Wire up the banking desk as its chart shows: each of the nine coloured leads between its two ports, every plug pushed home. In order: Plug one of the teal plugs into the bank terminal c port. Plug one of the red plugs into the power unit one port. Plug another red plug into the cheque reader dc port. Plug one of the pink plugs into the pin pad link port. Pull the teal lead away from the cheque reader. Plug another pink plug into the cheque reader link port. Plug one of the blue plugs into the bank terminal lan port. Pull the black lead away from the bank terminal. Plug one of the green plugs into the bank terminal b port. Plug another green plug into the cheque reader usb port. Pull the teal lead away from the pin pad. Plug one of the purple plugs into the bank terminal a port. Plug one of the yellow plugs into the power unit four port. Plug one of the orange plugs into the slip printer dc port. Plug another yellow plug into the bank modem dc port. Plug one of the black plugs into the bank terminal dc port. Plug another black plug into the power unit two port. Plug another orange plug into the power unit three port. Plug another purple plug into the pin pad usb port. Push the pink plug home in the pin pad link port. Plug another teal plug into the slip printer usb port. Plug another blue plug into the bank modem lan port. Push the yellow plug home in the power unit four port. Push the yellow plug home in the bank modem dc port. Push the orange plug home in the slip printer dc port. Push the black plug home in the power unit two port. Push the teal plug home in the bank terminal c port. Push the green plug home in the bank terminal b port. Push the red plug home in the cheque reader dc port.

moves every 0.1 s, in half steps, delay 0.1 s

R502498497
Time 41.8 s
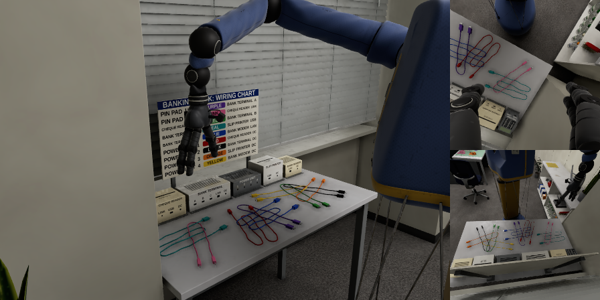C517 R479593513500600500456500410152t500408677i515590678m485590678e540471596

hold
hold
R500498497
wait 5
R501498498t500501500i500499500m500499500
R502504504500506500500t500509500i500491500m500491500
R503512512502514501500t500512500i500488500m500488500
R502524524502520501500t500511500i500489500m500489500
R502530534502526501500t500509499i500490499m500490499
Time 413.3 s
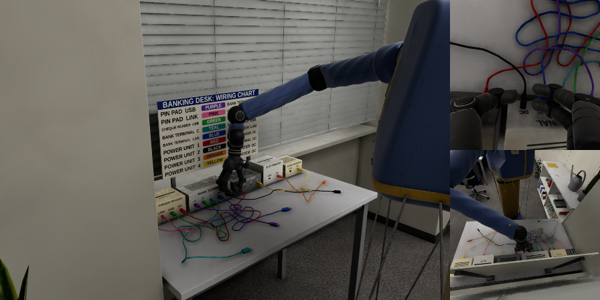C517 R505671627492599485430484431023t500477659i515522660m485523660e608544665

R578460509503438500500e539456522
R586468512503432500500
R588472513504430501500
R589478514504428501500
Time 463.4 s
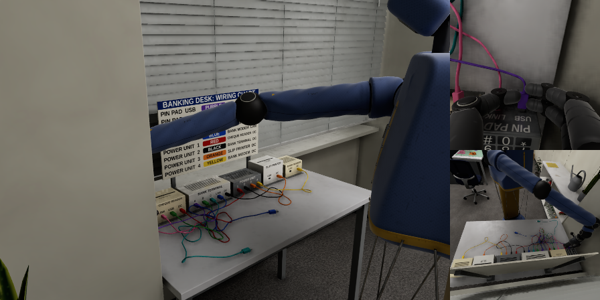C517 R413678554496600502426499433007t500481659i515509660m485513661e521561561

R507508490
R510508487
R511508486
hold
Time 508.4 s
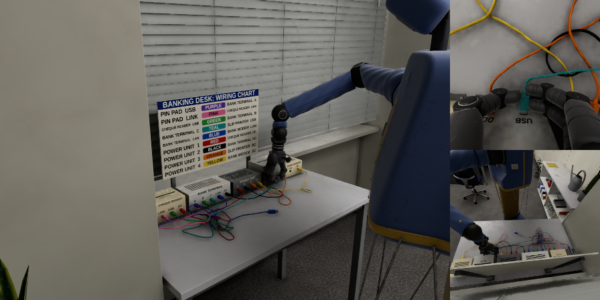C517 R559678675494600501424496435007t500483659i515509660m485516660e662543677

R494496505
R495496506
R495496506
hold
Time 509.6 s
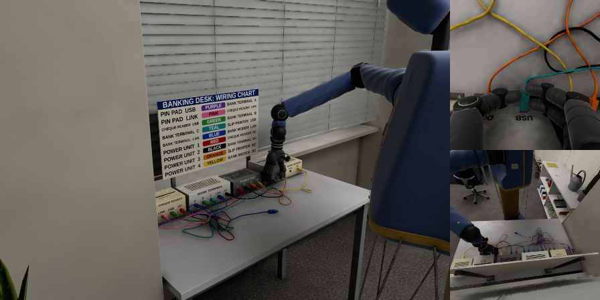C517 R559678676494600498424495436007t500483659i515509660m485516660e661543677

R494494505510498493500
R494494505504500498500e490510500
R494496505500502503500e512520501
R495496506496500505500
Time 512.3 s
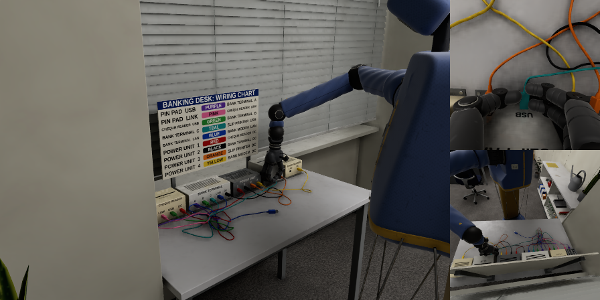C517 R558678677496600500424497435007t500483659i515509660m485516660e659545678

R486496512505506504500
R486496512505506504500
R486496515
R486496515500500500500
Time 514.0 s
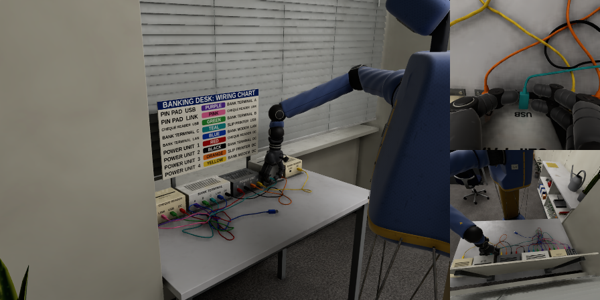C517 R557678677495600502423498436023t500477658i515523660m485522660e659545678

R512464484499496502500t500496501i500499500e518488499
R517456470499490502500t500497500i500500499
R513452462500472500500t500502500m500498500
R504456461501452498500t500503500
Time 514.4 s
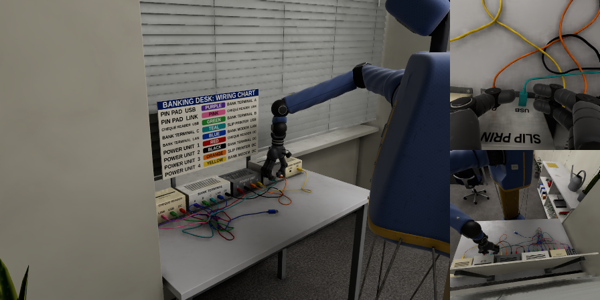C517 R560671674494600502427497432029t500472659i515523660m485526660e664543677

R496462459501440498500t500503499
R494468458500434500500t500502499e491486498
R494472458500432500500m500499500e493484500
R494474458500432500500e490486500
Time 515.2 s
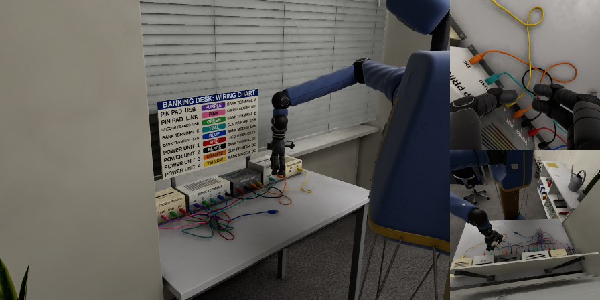C517 R558660656495600497515498401025t500476658i515523660m485523660e663538677

R495486456502432501500e481486498
R492488457502432501500e478492499
R495490456500432500500e480492500
R495494456498432499500e477494500
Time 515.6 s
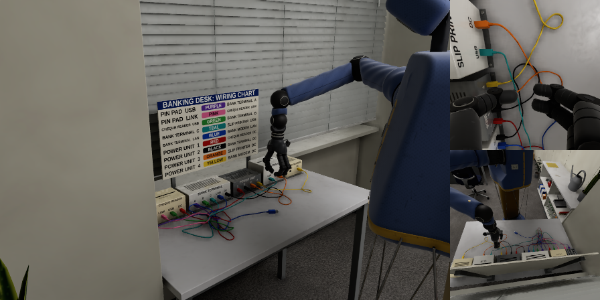C517 R556658647496600496562499421025t500476658i515523660m485523660e659535677

R494492458499432502500e478492499
R492494457499432502500e470492497
R494496455500432500500e467492498
R494498455500432500500e467492498
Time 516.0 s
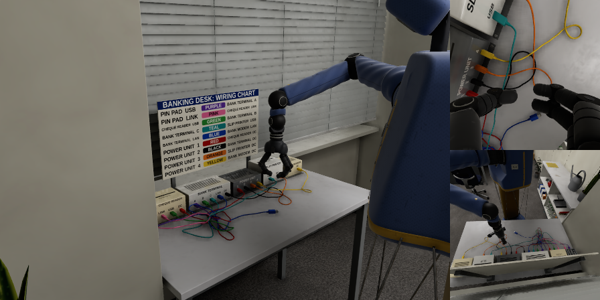C517 R555657639498600493592499462025t500476658i515523660m485523660e653532677

R495500456497432500500e464494495
R494500458497432500500e464492495
R494502458500432500500
R492504457500432500500
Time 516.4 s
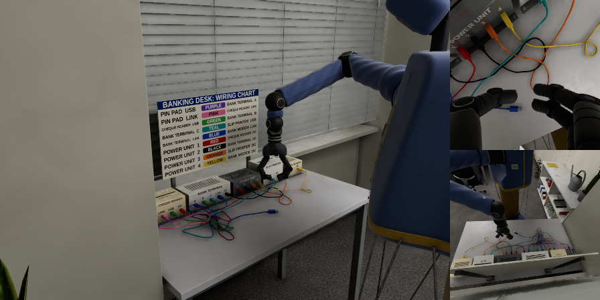C517 R553658630502600492599499512025t500476658i515523660m485523660e645530676

R494504455500430500500
R494506455498432499500e452492491
R494508455498432499500e450490490
R492510457498432499500e448494489
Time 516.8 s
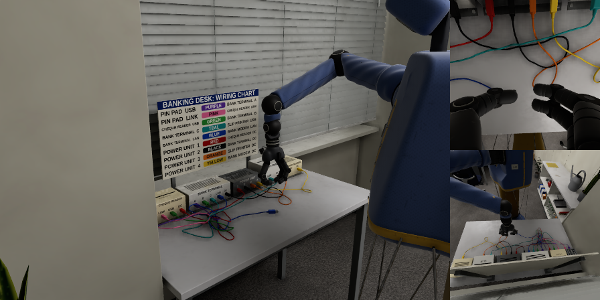C517 R552659621506600494580499560025t500476658i515523660m485523660e634528674

R495514456498432499500e453498490
R495516456500432500500e450498487
R495518456500432500500e448500486
R495518456498432499500e446502485
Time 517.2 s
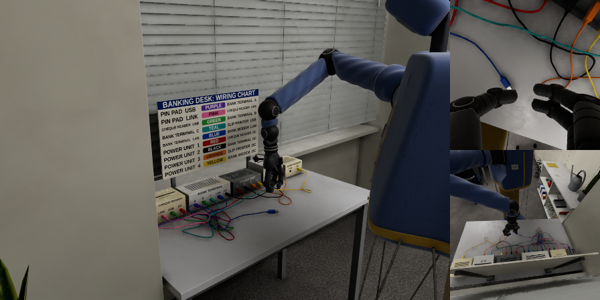C517 R550663612509600497541499591025t500476658i515523660m485523660e622527671

R496524459498438499500e448506483
R495526464500444500500
R496524469500454500500
R496520475500462500500
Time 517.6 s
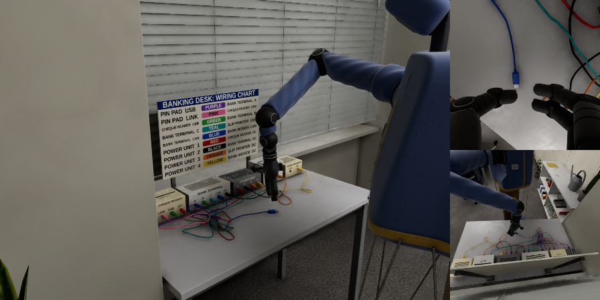C517 R549669604510599501497499600025t500476658i515523660m485523660e609527667

R499514482500474500500
R501508488500486500500
hold
hold
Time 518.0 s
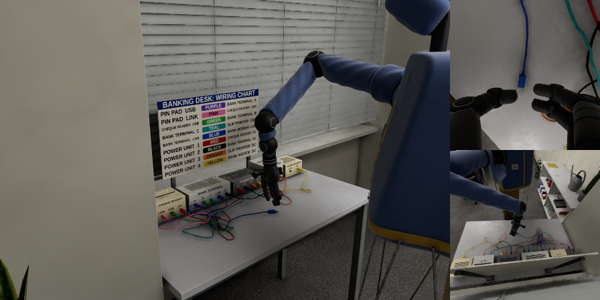C517 R549672601510599502480500598025t500476658i515523660m485523660e604528665

R500498497500500500500
hold
hold
hold
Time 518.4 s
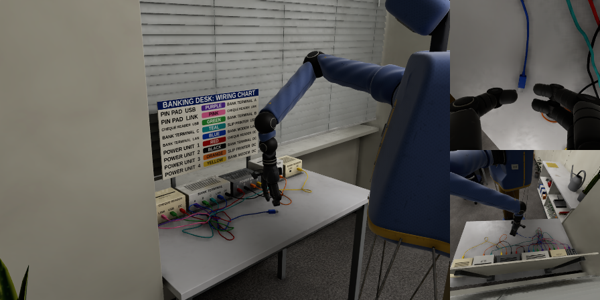C517 R549672601510599502480500598025t500476658i515523660m485523660e603529665

R496504495500502500500
R490514493500504500500e496530502
R486530489501508498500e489552502
R481540488501510498500e481556496
R484540488501508498500e478542493
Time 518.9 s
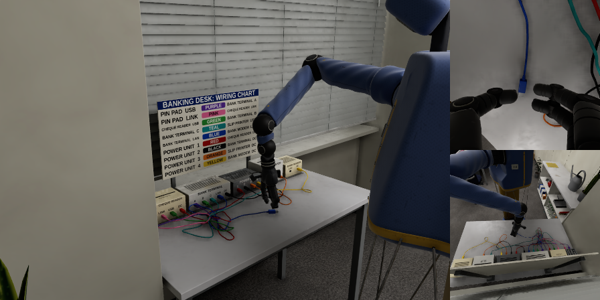C517 R547676600511599502483500599025t500476658i515523660m485523660e602534665

R492534494e485526496
R498522496
R502516497
R502506497i500500501
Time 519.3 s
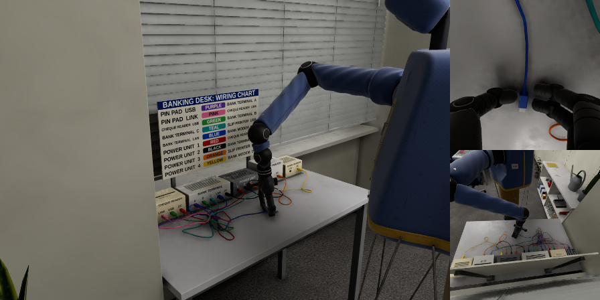C517 R544684599512599502486500599025t500476658i515523659m485523660e597540663

hold
hold
R502502497498500499500t500504501i500497502m500495500
hold
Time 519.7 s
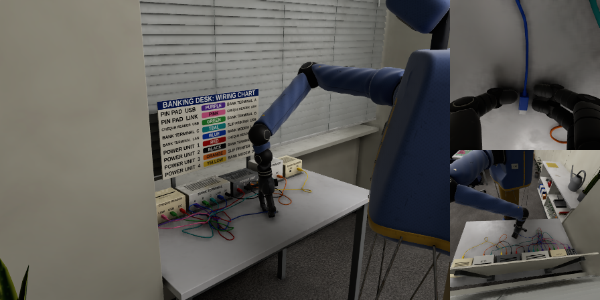C517 R544684599511599502486499599024t500476658i515523658m485523660e597541663

Rm500495500
R502504497t500503500i500497502m500495500
Rt500503500i500497502m500495500
Ri500497502m500495500
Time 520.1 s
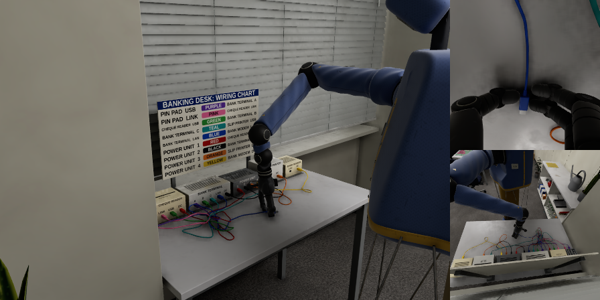C517 R544684599511599502487500599016t500480658i515520658m485518660e598541663

Rt500498501i500497502m500500499
Ri500497502
Ri500497502
Ri500497502
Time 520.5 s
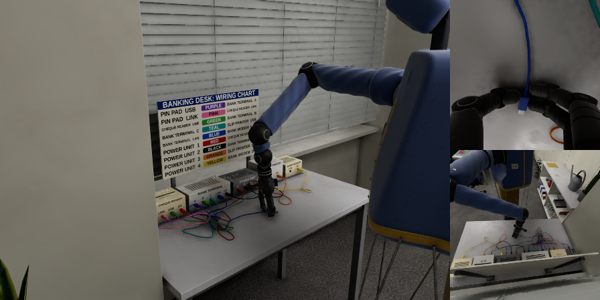C517 R544684599511599502487500599012t500481658i515516658m485516660e598541663

Rt500498501i500497502
Ri500497502
Ri500497502
Ri500497502
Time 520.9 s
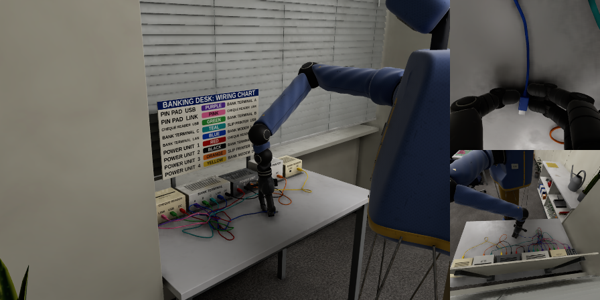C517 R544684599511599502487500599012t500480658i515513658m485516660e598541663

Ri500497502
Ri500497502
Ri500497501
Ri500497501
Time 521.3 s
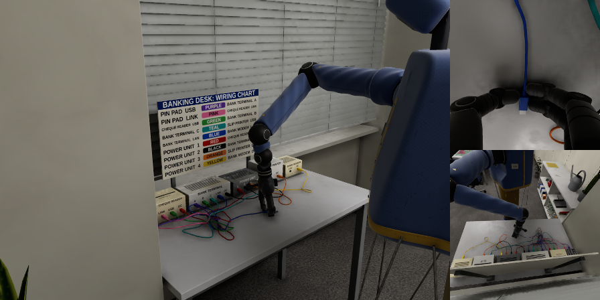C517 R544684599511599502487500599011t500479658i515510659m485516660e598541663

Rt500504499i500500501m500498499
Rt500509496i500496498m500494497
Rt500514493i500492496m500490495
Rt500515492i500490495m500488494
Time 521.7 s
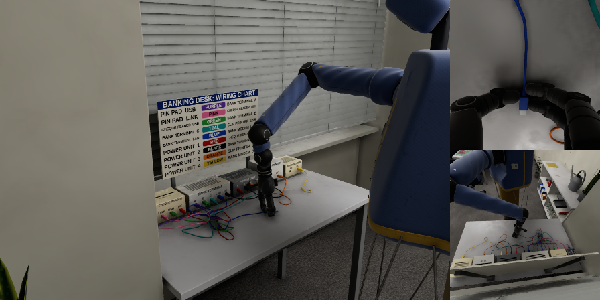C517 R544684599511599502487500599009t500481658i515510658m485516659e598541663

Rm500489495
Rt500513493
Ri500489496m500489495
hold
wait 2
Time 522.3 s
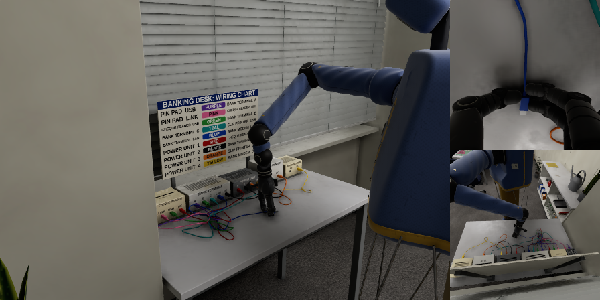C517 R544684599511599502487500599007t500483657i515509658m485515659e598541663

R502492497
R502480497
R501458498500502500500t500513493m500489495
R498438499500508500500t500510495i500492497m500491497
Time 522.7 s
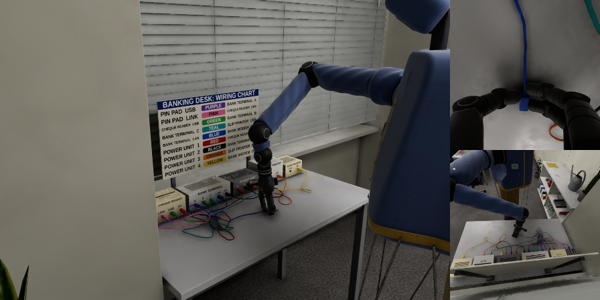C517 R544682599512599502487500599007t500483658i515509659m485515659e598540664

R494422498500530500500
R492420497501552498500t500512494i500491496m500490496e529464512
R490430497500564500500t500514492i500489494m500488494e528472509
R488442499500568500500t500515491i500488493m500487493e530484510
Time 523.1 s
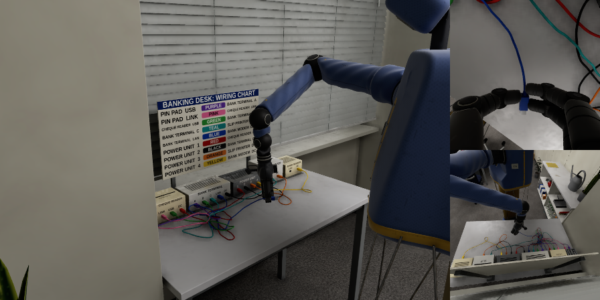C517 R543666599511599499514500599007t500483658i515509660m485515660e603533665

R490456497500570500500e530494513
R490462497500570500500e527498510
R491466496500570500500i500488494e526500509
R491468496500570500500e527504510
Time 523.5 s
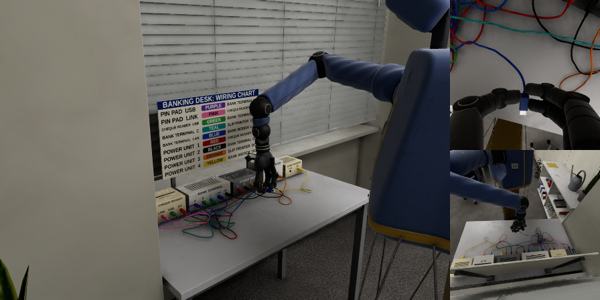C517 R540657599509599493562500579006t500483658i515509659m485515660e609529667

R489468494500570500500e526502509
R491470496500570500500e524502508
R492470494500570500500e524502508
R492470494500570500500e522502507
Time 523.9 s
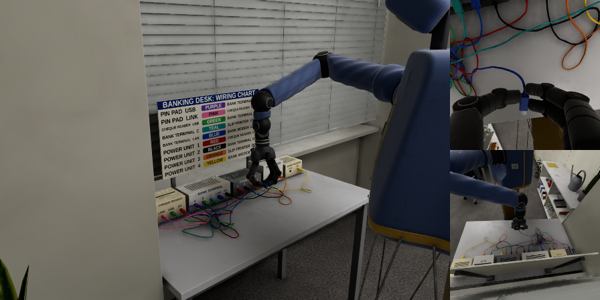C517 R538651599504599490593500537006t500483658i515509660m485515660e614529669

R494474495500570500500e522504507
R495472496500570500500
R497476498500568500500
R502482497500568500500
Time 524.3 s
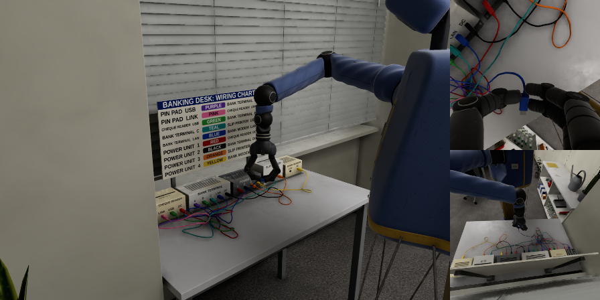C517 R536646598499599489599500486006t500483658i515509660m485515660e618529670

R505484496500570500500e519500504
R508486499501570498500
R512488501501570498500
R516492502500570500500
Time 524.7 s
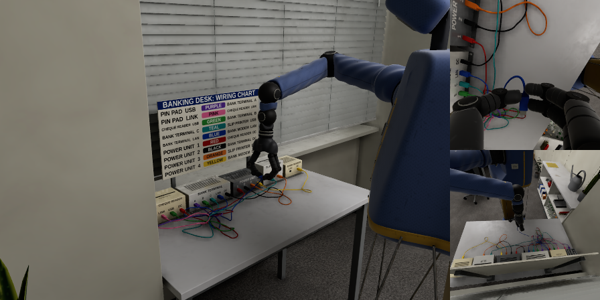C517 R537643598495600492579499438006t500483658i515509660m485515660e622529671

R518494503500570500500
R519496502500568500500e515506504
R519496502501570498500e510480500
R520496500501570498500e507466498
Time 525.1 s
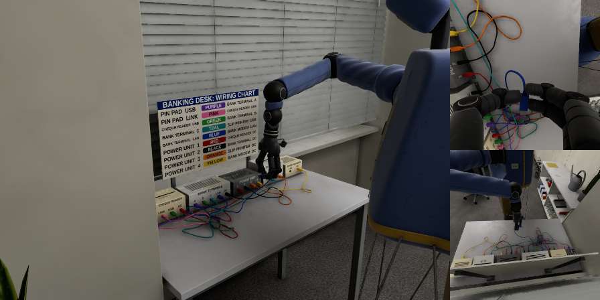C517 R541642600491600496537499407006t500483658i515509660m485515660e626530673

R520494503500570500500e511480498
R522494504498570499500
R533500510498570499500
R544504515500568500500
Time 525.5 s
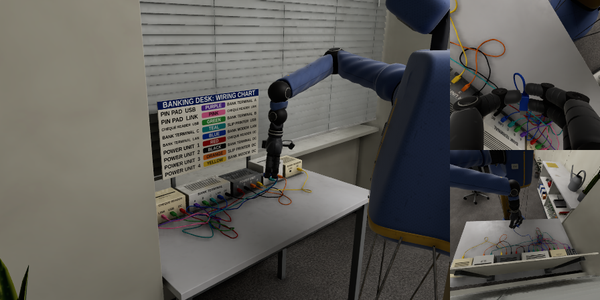C517 R545642601491600500486499401006t500483658i515509660m485515660e627526672

R562506524500566500500
R577510530498560499500
R592514537500546497500
R598518543501534498500
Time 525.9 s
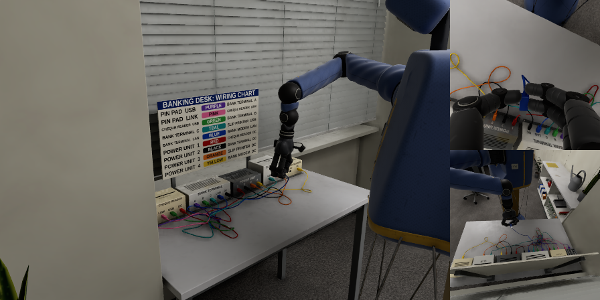C517 R560644607492600504443498418006t500483658i515509660m485515660e639530675

R597518547501526498500
R593516549500522500500t500512493i500490495m500489495
R584514551501516498500t500511495i500491496m500490496
R576512552501510498500
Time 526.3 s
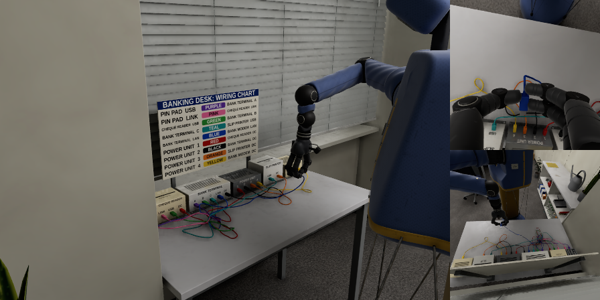C517 R580648618493600505428498431006t500483658i515509660m485515660e665537677

R568510553501508498500t500512494i500491495m500490495
R565510556
R564510558
R563508560
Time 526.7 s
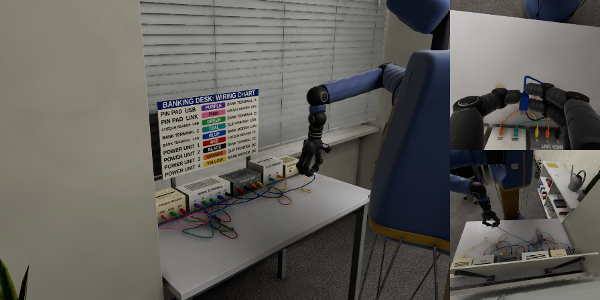C517 R595651631494600505425499434007t500483659i515509660m485515661e690543674

R558506559
R552506554
R543504542
R535502534
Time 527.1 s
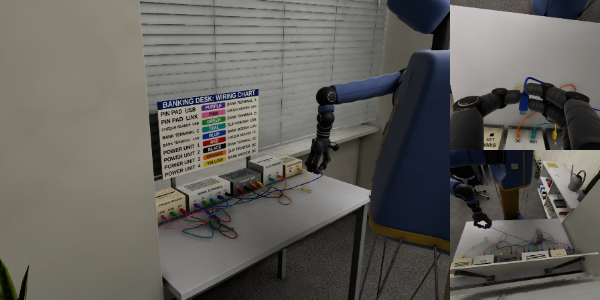C517 R607653643494600505425499434007t500483659i515509660m485515661e712548667

R522500521
R513500512
hold
R503498500
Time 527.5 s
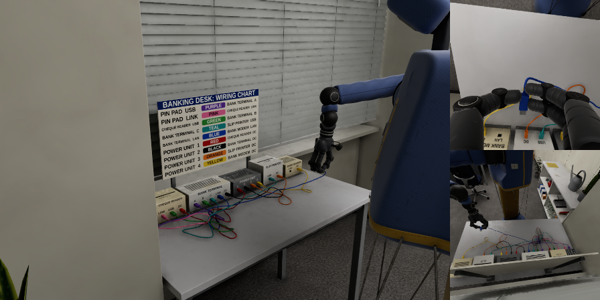C517 R611654648494600505425499434007t500483659i515509660m485515661e719550664

R501496498500502500500
hold
R501496496
hold
hold
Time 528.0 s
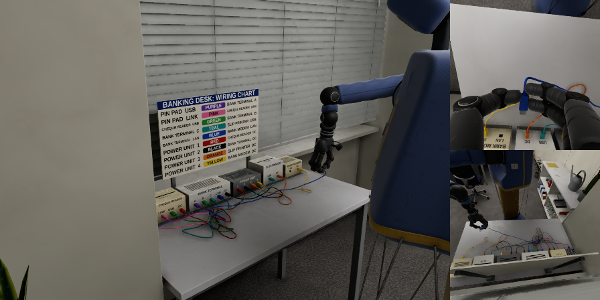C517 R611654648494600505424499434007t500483659i515509660m485515661e720550664

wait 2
R502500507
R503504520
R506508539498500499500
R507512560497498500500
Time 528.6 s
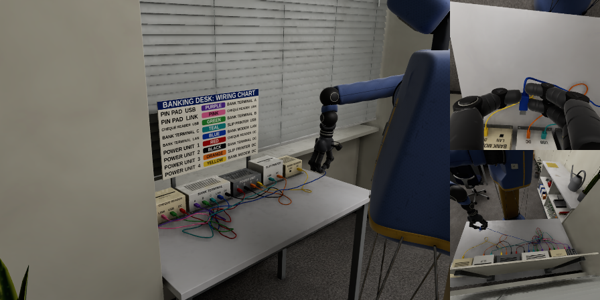C517 R612655650494600505424499434007t500483659i515509660m485515661e720550663

R509518579496498499500e520510487
R509522589i500490495m500489495
R497524590497500500500t500514492i500489494m500488494
R485528586t500515491i500488493m500487493
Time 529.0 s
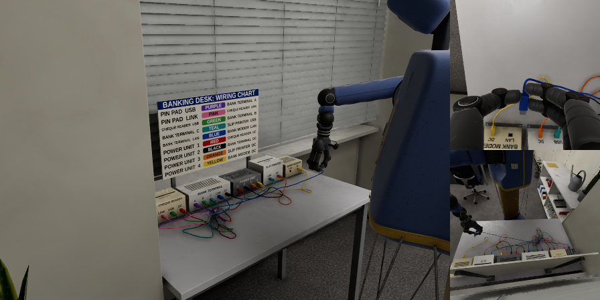C517 R613659666495600502425497434007t500483659i515509660m485515661e723551662

R467530580500500500500t500516491i500487493
R453532572
R448532559
R450530547
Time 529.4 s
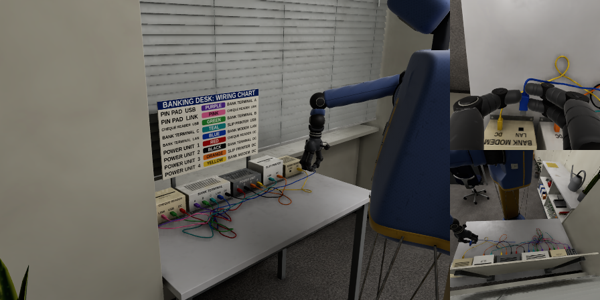C517 R607667684495600500425496434006t500483659i515509660m485515660e713549667

R458526539e442490521
R466524532502500501500e450492517
R472524527e456496515
R478522523e463502512
